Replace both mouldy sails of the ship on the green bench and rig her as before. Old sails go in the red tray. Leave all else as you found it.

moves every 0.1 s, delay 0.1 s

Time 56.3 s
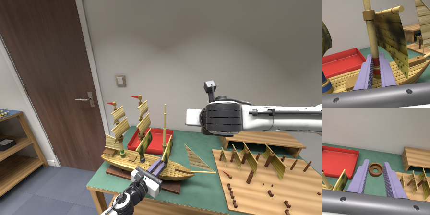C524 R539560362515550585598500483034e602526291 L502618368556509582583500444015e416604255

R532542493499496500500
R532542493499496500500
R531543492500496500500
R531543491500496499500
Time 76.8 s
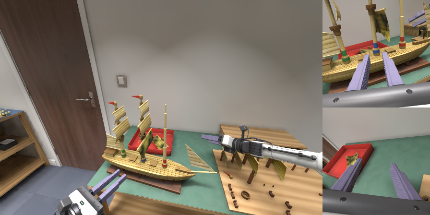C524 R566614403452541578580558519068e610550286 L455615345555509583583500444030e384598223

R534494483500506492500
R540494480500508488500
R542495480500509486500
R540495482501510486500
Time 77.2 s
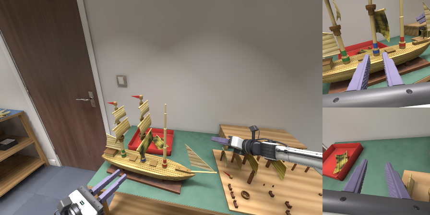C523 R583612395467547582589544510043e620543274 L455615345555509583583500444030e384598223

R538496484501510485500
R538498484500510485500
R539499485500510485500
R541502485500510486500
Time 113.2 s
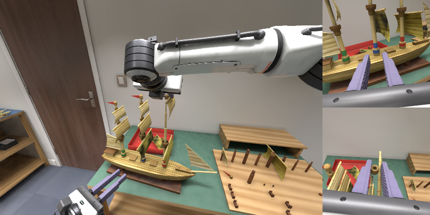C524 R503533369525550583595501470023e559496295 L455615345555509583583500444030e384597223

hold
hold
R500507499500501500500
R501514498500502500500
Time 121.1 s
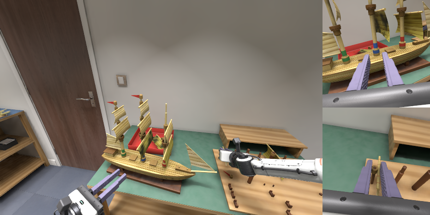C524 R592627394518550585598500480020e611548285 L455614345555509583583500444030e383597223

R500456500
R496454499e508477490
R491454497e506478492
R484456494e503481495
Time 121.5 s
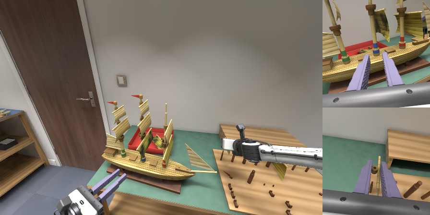C524 R590605393518550585598500480020e616537280 L455615345555509583583500444030e384597223

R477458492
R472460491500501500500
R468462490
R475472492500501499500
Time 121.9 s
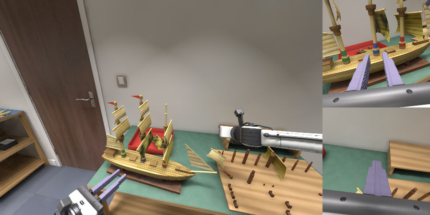C523 R581589390518550585598500479000e616531279 L455615345555509583583500444030e384598223

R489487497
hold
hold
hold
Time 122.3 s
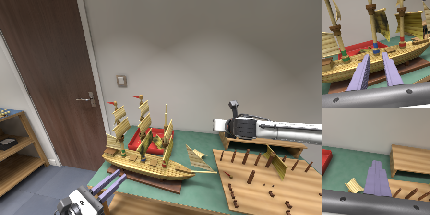C524 R575582388519550584598499478000e614528281 L455615345555509583583500444030e384598223

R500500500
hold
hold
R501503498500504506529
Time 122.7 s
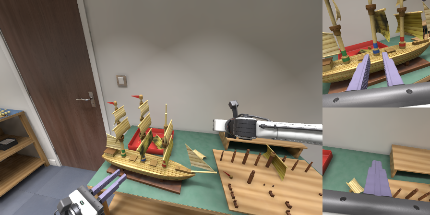C524 R575582388519550584598499478000e614528281 L455615345555509583583500444030e384598223

R501506496499508512500
R502508494498512518500
R503510493499515523500
R503511493499517525500
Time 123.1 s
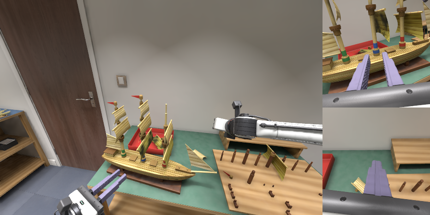C524 R575584386520555581592519465017e615531280 L455615345555509583583500444030e384598223

R502511493498519525500
R502510493498520524500
R501511493498519523500
R502510493499520523500e500501500
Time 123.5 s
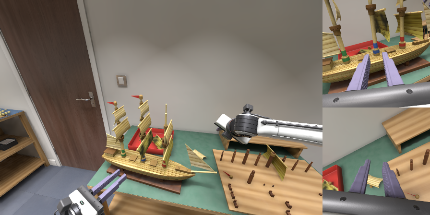C524 R576589383520564574564549441029e615533280 L455615345555509583583500444030e384598223

R502510493499521522500
R502509493498522522500
R502510493498523521500
R502509493498523520500
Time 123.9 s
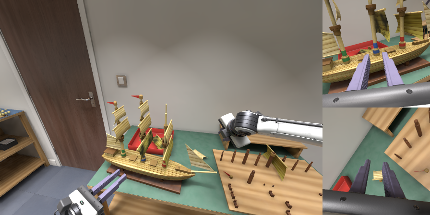C524 R577593380519572567521563425029e615534281 L455615345555509583583500444030e384598223

R502509493498523520500
R502509493499524520500
R502509493499525519500
R502509494498525518500
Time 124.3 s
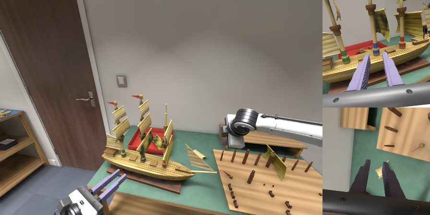C524 R578597377519578559480562424029e615536281 L455615345555509583583500444030e384597223

R501509494498525517500e498500502
R502509493498526516500e498499502
R502508493498526516500
R502508493498527515500
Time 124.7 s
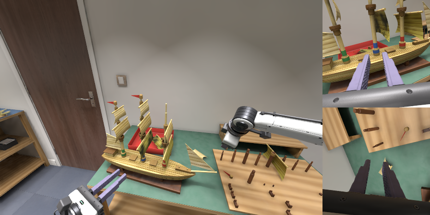C524 R579601374518585550437549440029e614536282 L455614345555509583583500444030e383597223

R502509493498527514500
R501509493498528514500
R501509493498528513500
R502509493498528512500
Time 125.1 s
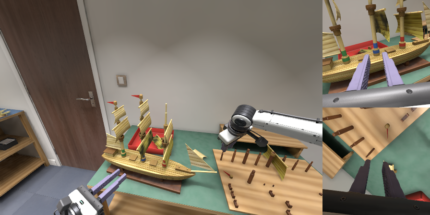C524 R579605371517590540409530473029e613538284 L455614345555509583583500444030e383597223

R502509493498529512500e497501503
R502508492498529511500e497501504
R502508492498529509500e496502504
R502510492497529509500e496503504
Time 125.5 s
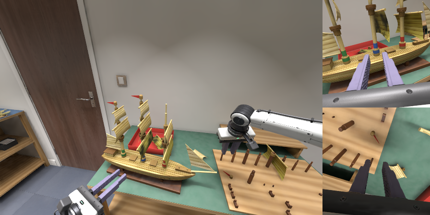C524 R580609367516594530402512515029e611540285 L455615345555509583583500444030e384598223

R502509493497530509500e496503504
R502509493498530507500
R502509492498530506500
R502509492497529506500
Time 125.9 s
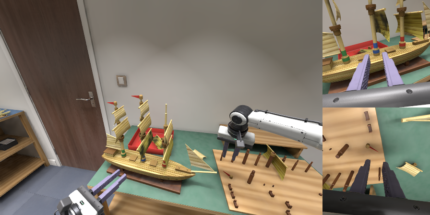C524 R581613364515597519418502557029e609541287 L455615345555509583583500444030e384598223

R502510492497528505500
R502508493498523503500
R501505495499516502500
R500503498499508501500
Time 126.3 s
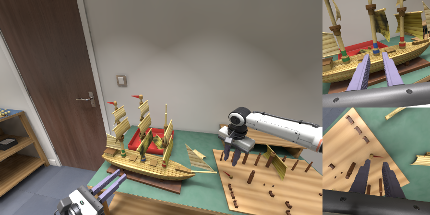C524 R582617361514599509448499586029e608543288 L455615345555509583583500444030e384598223

hold
R500500500500500500500
hold
B501500501
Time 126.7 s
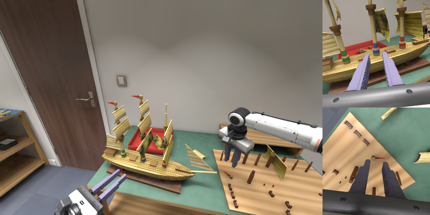C524 R582618360513599507455500589029e608544289 L455615345555509583583500444030e384598223

B510500510
B524501524
R498501503 L499502502 B538501538
L498502502 B546502546
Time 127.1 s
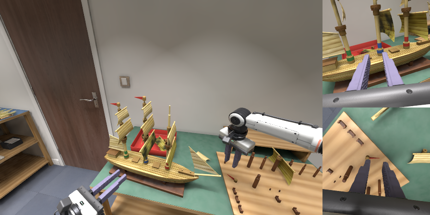C523 R582618360513599508455499589029e606544294 L455615346555509583583500444030e383598224

B545502545
B536501535
B520500520
hold
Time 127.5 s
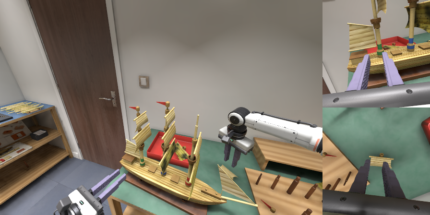C524 R582618360513599507455500589029e608544288 L455615345555509583583500444030e384597222

R502499497 L502498498
hold
hold
hold
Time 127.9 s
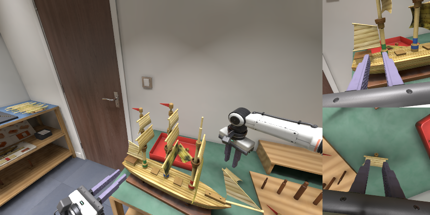C523 R582618360513599507455499589029e608544289 L455615346555509583583500444030e384598223

L500500500
hold
hold
R501512501 L500500500
R503525502
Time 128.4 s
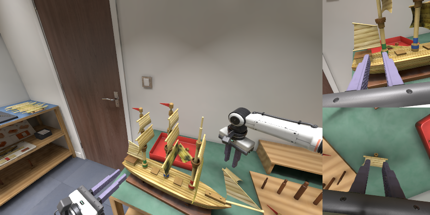C524 R582618360513599508455499589029e608544289 L455615345555509583583500444030e384598223

R505537502501499499500
R506542503502498499500
R505537503
R503527502
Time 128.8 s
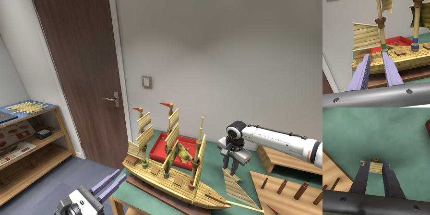C524 R584635361514599509453499588029e606550289 L455615345555509583583500444030e384598223

R502514501501500499500
hold
hold
hold
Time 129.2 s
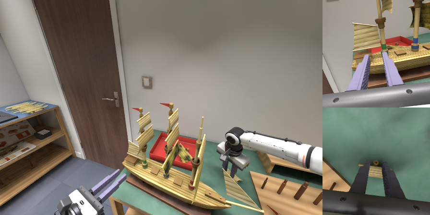C524 R585640361515598510453499588029e605553290 L455615345555509583583500444030e384598223

hold
R501506501
R501513502499500500500
R502516502
R501514501500501499500e495503503
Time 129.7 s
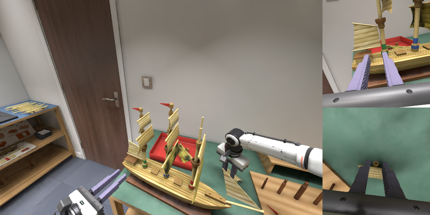C524 R585644362515598509453499588029e603555291 L455615345555509583583500444030e384598223

R501511501e495502504
R502508501
R501508500
R501507500
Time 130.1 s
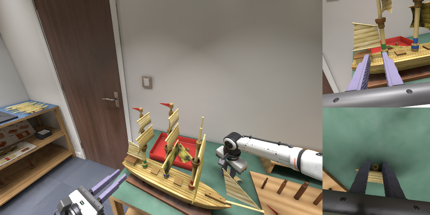C524 R586649362516598509454500589029e602556291 L455615345555509583583500444030e384598223

R501504501
hold
R500500500
hold
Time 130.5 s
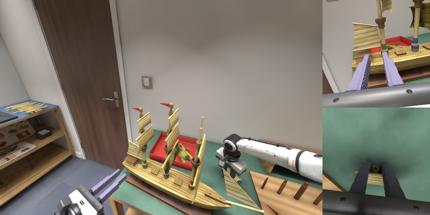C524 R586650363516598509454500589029e602557292 L455615345555509583583500444030e384598223

hold
hold
R500500500500500500471
hold
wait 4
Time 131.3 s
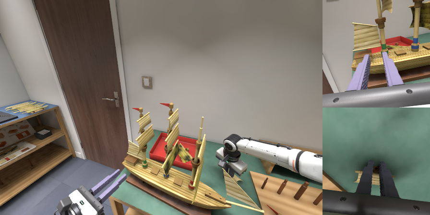C524 R586650363516598509454500589015e602557292 L455615345555509583583500444030e384598223

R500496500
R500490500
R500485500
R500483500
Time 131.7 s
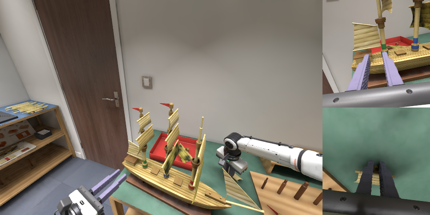C524 R586646363516598509454499589015e603555291 L455615345555509583583500444030e384598223

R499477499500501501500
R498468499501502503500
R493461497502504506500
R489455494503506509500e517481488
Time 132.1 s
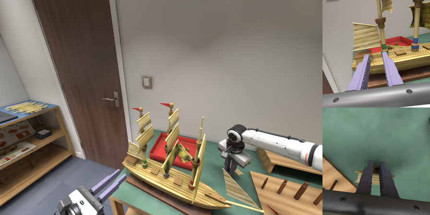C524 R585635362513599510456496590015e606552289 L455615345555509583583500444030e384598223

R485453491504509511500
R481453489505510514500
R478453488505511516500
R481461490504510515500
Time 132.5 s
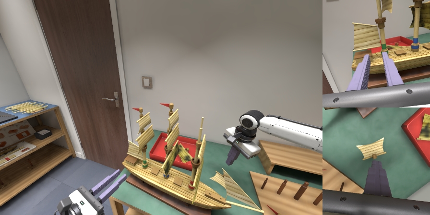C524 R577612357494598518473481594000e617544279 L455615345555509583583500444030e384598223

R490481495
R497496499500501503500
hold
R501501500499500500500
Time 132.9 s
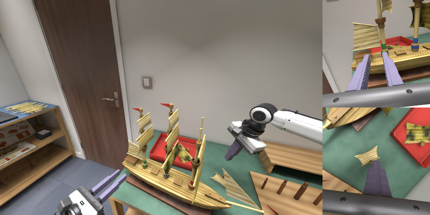C524 R574606356487597521480477595000e619543276 L455615345555509583583500444030e384598223

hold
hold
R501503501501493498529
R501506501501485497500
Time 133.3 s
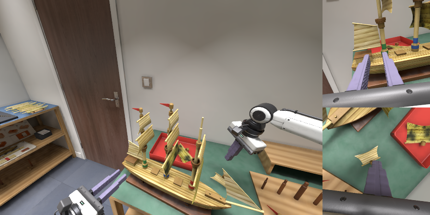C524 R574607356487597520478477595000e618543277 L455615345555509583583500444030e384598223

R502508502501478495500
R503510503502473494500
R503511503502470493500
R502510503502469493500
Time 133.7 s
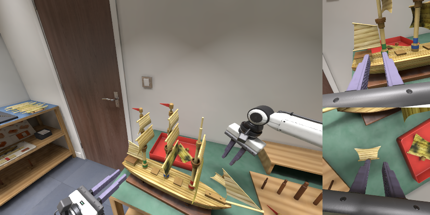C524 R575611357488598518444479580029e617544278 L455615345555509583583500444030e384598223

R502510503502469494500
R503510503502469494500
R503510502502469494500e496500505
R502509502501469494500e495499506
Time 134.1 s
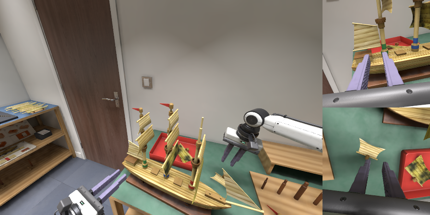C524 R576615358490598515412484544029e615546280 L455615345555509583583500444030e384598223

R502508503501469495500e495500506
R502509502501468495500
R502509502501468495500
R503509502501469495500
